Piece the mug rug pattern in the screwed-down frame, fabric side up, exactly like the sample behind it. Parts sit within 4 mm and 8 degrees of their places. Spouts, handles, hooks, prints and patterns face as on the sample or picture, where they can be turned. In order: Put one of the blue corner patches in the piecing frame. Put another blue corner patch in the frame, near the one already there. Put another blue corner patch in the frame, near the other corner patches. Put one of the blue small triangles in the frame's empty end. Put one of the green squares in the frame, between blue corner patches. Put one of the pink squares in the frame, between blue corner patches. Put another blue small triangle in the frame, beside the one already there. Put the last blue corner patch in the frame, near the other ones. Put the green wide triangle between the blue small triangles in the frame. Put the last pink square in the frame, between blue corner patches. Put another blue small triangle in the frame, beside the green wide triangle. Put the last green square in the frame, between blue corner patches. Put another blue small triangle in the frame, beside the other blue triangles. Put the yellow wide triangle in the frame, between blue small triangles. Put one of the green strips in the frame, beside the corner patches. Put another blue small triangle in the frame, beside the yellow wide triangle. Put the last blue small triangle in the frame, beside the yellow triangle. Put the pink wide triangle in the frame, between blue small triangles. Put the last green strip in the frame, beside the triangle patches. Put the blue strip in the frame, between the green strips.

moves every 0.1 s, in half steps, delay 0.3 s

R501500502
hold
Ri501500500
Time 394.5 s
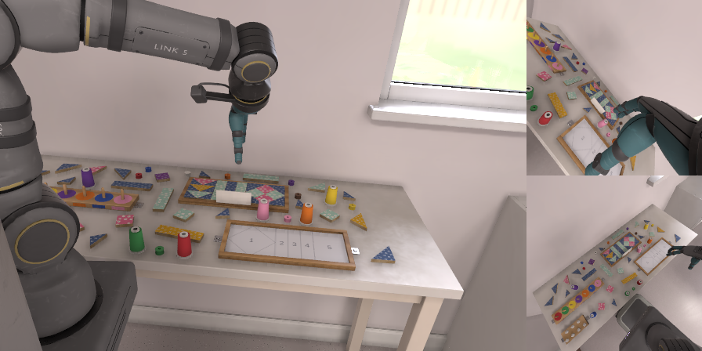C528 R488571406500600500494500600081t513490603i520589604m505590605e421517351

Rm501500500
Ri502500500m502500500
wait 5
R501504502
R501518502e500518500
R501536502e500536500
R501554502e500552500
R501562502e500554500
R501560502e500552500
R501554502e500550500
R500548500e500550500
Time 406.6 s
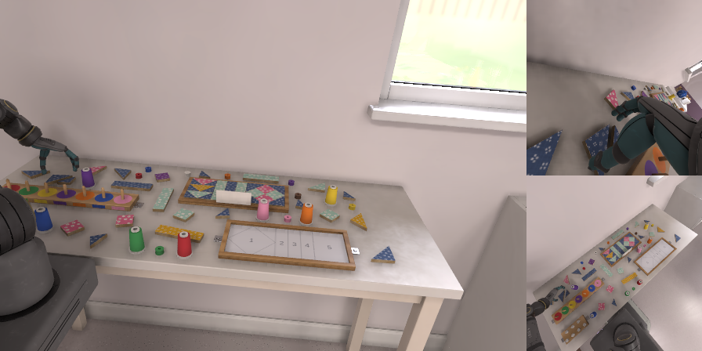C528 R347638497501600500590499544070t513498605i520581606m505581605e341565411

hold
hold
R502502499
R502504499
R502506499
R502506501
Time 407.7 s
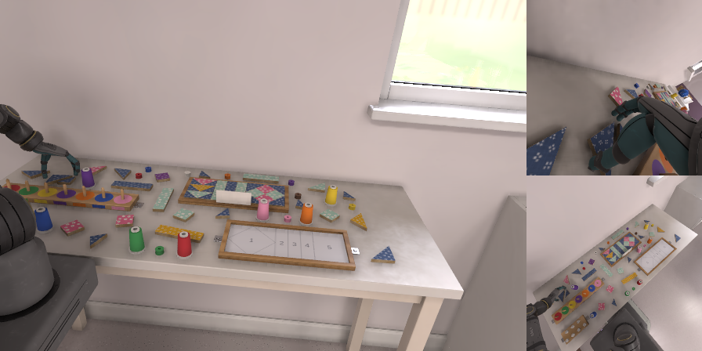C528 R347641498500600500590500544070t513498605i520581606m505581605e340566411

R502506499
R502506499
R502506501
R502506501
R502508501
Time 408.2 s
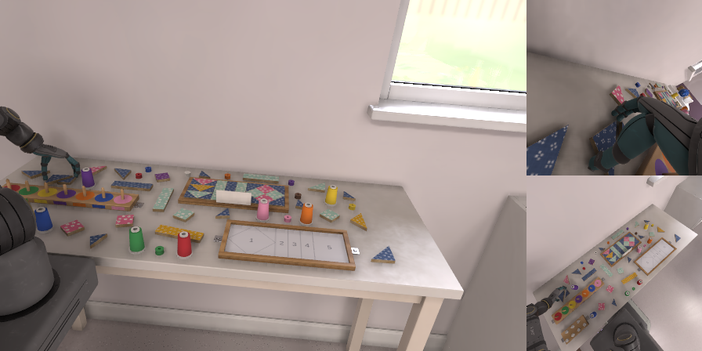C528 R347642497500600500590500544070t513498605i520581606m505581605e340567412

R502500499
hold
hold
hold
hold
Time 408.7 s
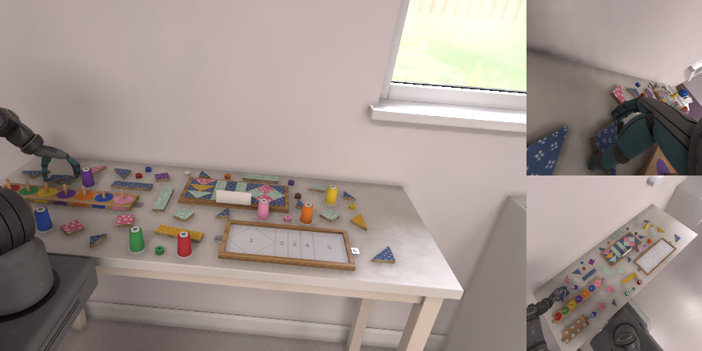C528 R347643497500600500590499544070t513498605i520581606m505581605e340567412

hold
R501498502498502501500
R501496502t500502500i500498500m500497500
Rt500504500i500496500m500495500
Rt500504500m500495500
Rt500504500i500496500m500495500
Rt500504500i500496500m500495500
R502498499t500504500m500495500
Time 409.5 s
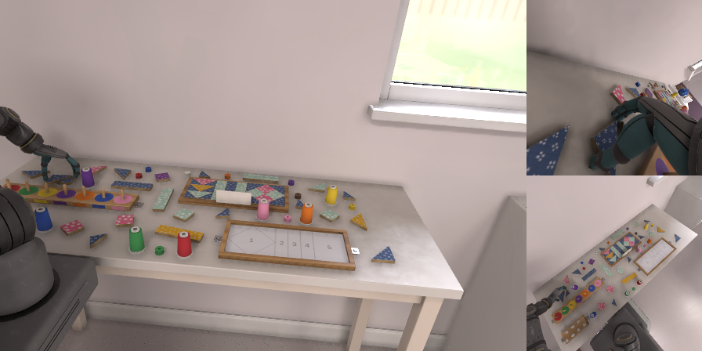C528 R347643498500600500590500543066t513500605i520579606m505578605e340567412

Rt500504500i500496500m500495500
Rt500504500i500496500m500495500
Rt500504500i500496500m500495500
Rt500499500i500496500m500495500
Ri500496500m500495500
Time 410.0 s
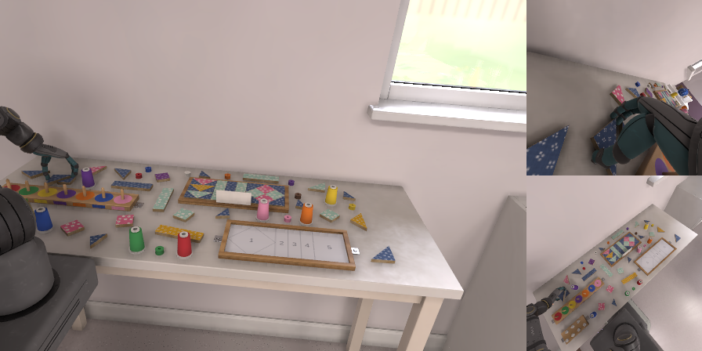C528 R347642497500600500590500543055t513505605i520574606m505572605e340567412

Ri500496500m500495500
Ri500496500m500495500
Ri500495500m500495500
Rt500501500i500494500m500494500
Rt500501500m500494500
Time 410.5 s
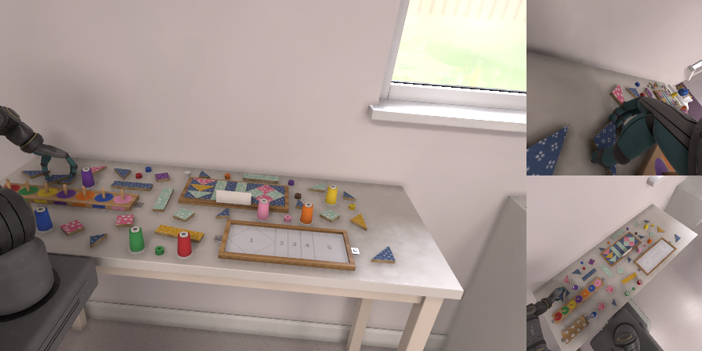C528 R347642497500600500590500543050t513504605i520568606m505565605e340567412

Rt500501500i499494499m500494499
Ri499493499m500493499
Rt500502500m501493499
hold
Rt500503500i500495500m500493499
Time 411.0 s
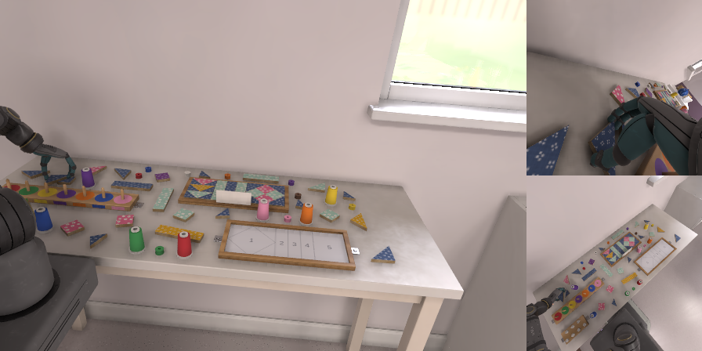C528 R347642497500600500590500543048t513501604i521563606m505560606e340567412

Rm500493499
Ri499494500m500493499
Ri499493500m500492499
Ri499492499
Rt499503500i499491499m500491498
Ri499490499m500490498
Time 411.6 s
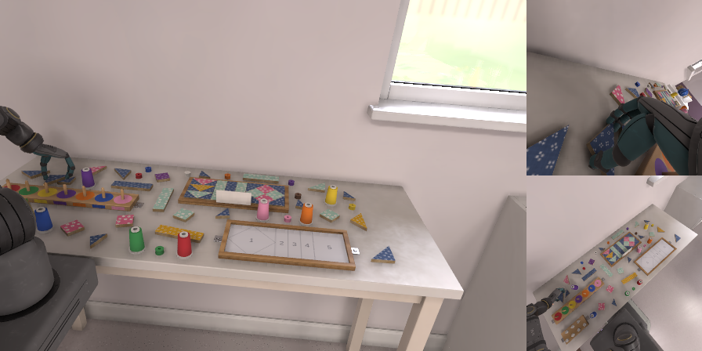C528 R347642497500600500590500543045t513499604i521559606m505556607e340567412

Rt499502500
Ri498490499m500490498
Ri498489498m500489497
Rt500503500i498489498
Rt500506501i498493498m500494497
